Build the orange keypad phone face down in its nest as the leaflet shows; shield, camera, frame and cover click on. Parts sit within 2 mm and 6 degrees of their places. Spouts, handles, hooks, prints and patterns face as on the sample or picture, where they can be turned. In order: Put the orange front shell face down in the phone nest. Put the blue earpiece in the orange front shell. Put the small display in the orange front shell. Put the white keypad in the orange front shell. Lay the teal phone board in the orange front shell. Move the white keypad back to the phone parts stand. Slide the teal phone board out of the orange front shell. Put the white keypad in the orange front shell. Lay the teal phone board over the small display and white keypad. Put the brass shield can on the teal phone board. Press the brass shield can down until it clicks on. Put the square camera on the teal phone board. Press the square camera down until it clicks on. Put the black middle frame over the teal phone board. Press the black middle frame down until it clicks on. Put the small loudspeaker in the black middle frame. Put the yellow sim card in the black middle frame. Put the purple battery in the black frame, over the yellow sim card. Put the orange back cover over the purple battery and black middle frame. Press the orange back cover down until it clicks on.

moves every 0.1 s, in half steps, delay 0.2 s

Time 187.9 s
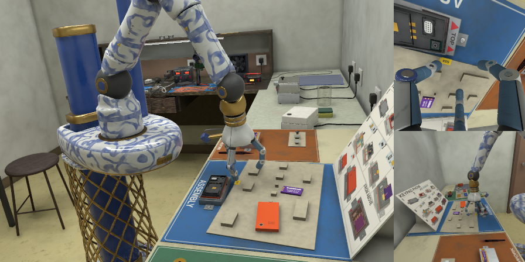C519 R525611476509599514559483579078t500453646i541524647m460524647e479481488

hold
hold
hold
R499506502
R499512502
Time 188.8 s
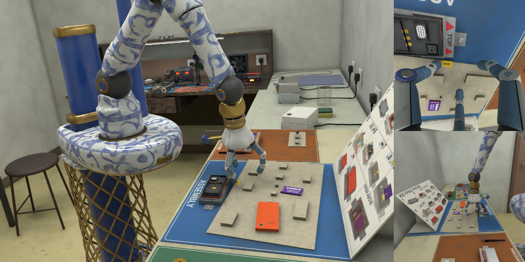C519 R525615476509599513564484575078t500453646i541524647m460524647e481482488

R500504500500502500500
R504500502500506500500
R506498505500510500500
R508500506500516500500
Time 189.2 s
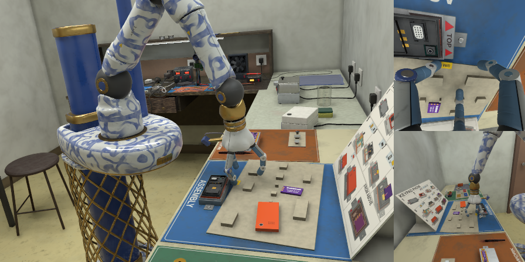C519 R526615476510599512566484573078t500453646i541524647m460524647e482483488

R510500507500518500500
R509500509500518500500
hold
hold
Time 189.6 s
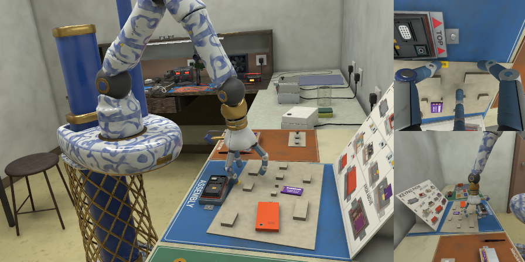C519 R527615478511599511574485565078t500453646i541524647m460524647e483483490

hold
R500494500
R498490499500498500500
R495494496500492500500
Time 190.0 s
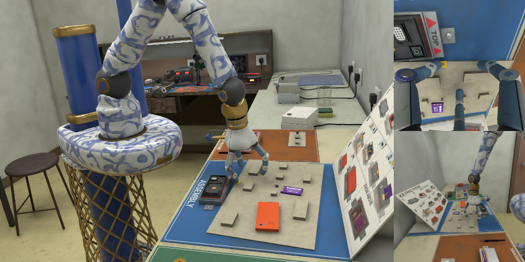C519 R528615478511599511575485564078t500453646i541524647m460524647e483482491

R494498495500486500500
R492498494500484500500
R492498494500484500500
R494500495500486500500
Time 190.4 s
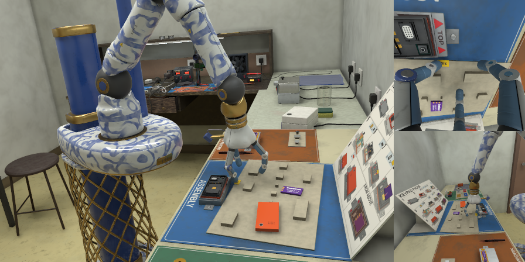C519 R526614477510599512569485571078t500453646i541524647m460524647e481482489

R495502496500490500500
R496504498
R498506499
R500506500
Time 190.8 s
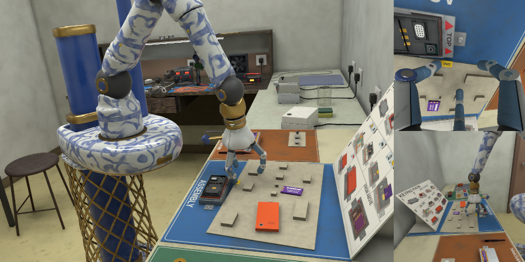C519 R525614476509599513563485576078t500453646i541524647m460524647e481482488

R500506500
R502502501500504500500
R504500502500506500500
R506500505500510500500
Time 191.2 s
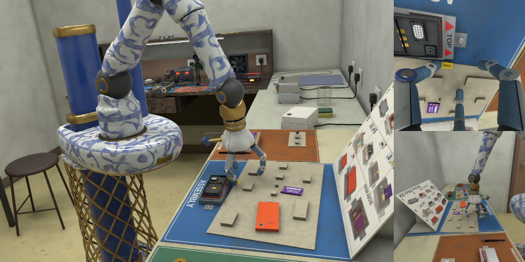C519 R525615476509599512564485575078t500453646i541524647m460524647e482483488

R509500509500516500500e506500516
R511500509501518498500e508500517
R509500509501518498500e505500513
R505500504500512500500e504500506
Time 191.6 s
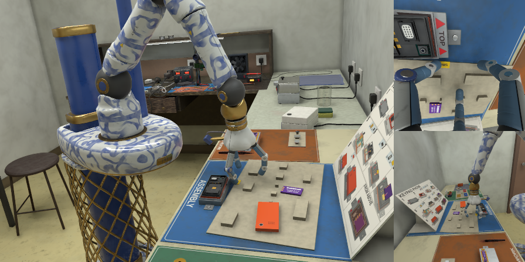C519 R527615478511599511573484567078t500453646i541524647m460524647e483483490

hold
hold
hold
R501500498
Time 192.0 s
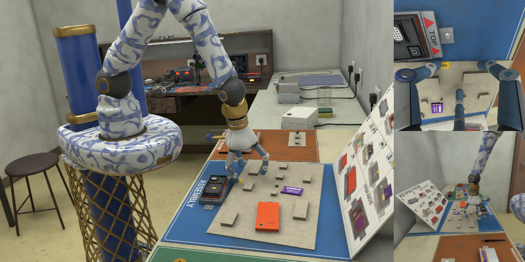C519 R528615478511599511575485564078t500453646i541524647m460524647e483483491

R503500497500498500500t500500501
R503500499
R501500503
R500502504
R499502506
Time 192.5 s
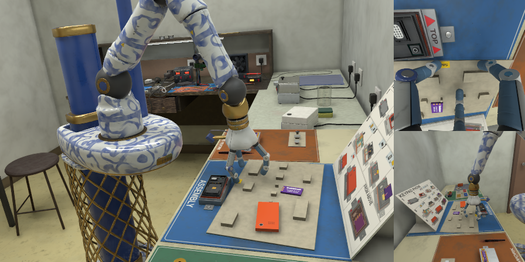C519 R528615478511599511575485565078t500453647i541524647m460524647e484483491

R498502508503502499500
R498502510
R498502510
R498502510500502500500
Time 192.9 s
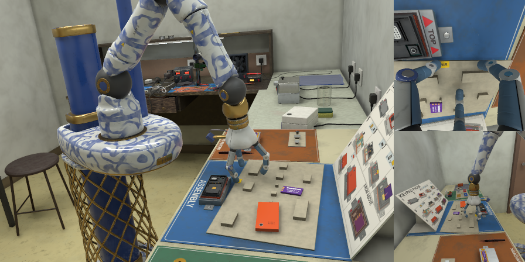C519 R528615479511599511575485564078t500452647i541524647m460524647e483483492

R500502509t500501500
R501502507
Rt500501499
Rt500502499
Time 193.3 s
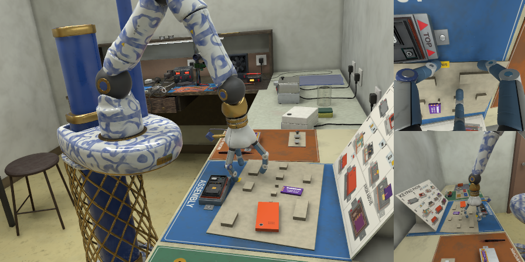C519 R528615481511599510576485564079t500452647i541524647m460524647e484482493

hold
hold
hold
hold
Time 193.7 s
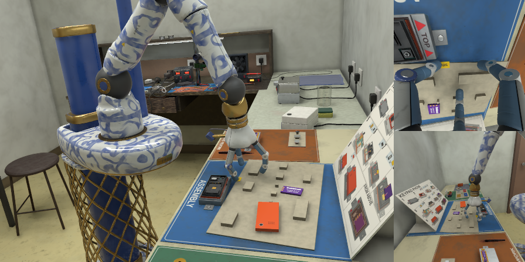C519 R528616481511599510576485564078t500453646i541524647m460524647e484483493

R501500498500506500500
R503500497500512500500
R507500494501522498500
R509500491501532498500t500500501
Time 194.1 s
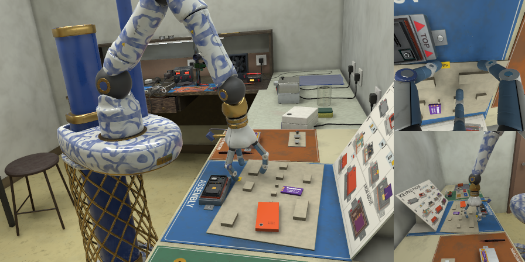C519 R529616481512599510580485558078t500454646i541524647m460524647e484483493

R509500489500536500500
R510500487500538500500t500499501
R509500486500538500500
R507500485500538500500
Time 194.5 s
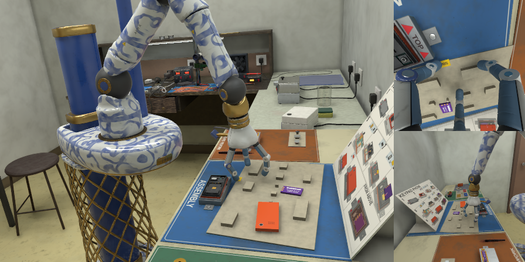C519 R530615478513599507591485538078t500453647i541524647m460524647e485483496

R507500485501538498500
R506500487501534498500
R504500491500526500500
R503502495498516499500
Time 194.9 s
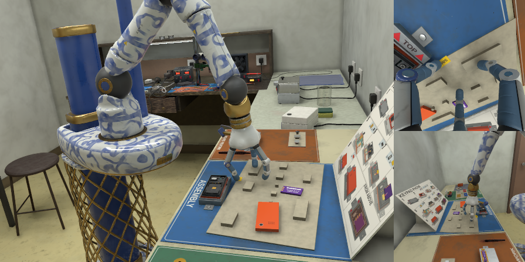C519 R532615475515599503599485509078t500453647i541524647m460524647e487483498

R501502498498508499500t500500499
hold
R500500500
Rt500501500
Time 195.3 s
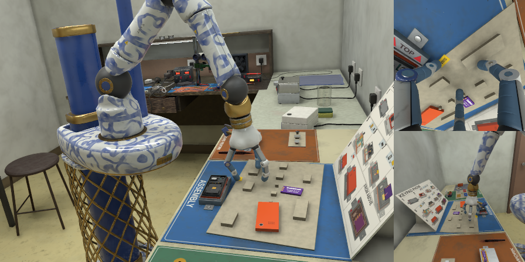C519 R532616475514599501599486503078t500453646i541524647m460524647e487484500

R500500500501500498500
R503500499
R503500497501502498500
R506500496501504498500
R510498493499506497500
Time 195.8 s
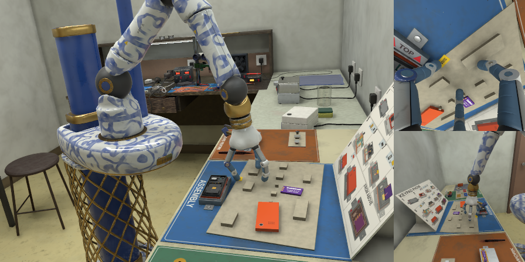C519 R532615474515599501599485503078t500453646i541524647m460524647e487484499

R511498494499508497500
R511500494499508497500
R511500494501508498500
R511498494501506498500
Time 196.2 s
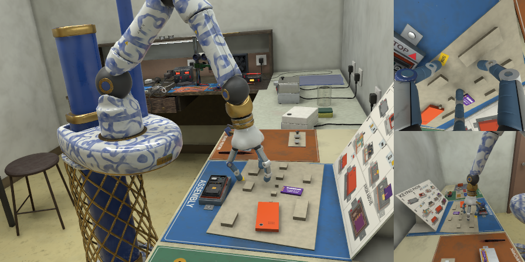C519 R534615473517599500599483498078t500453646i541524647m460524647e488484499

R509500495500504500500
R504500495500504500500
hold
hold
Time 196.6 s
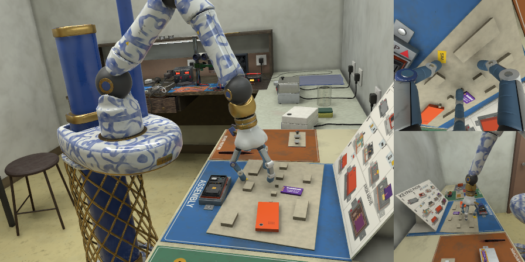C519 R536615472517599500598483494078t500453646i541524647m460524647e489485499

hold
R500496500
R498490499
R496484498e494492513
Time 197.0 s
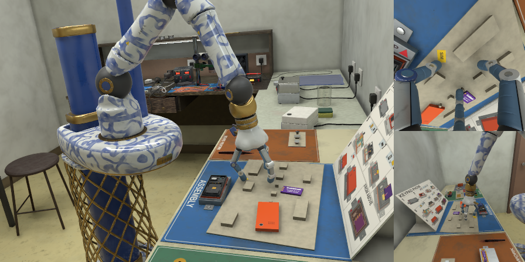C519 R536615472517599500598483493078t500453646i541524647m460524647e489485499

R498480499498496499500
R496480500495486502500
R492484498491472505500
R487492499486452507500
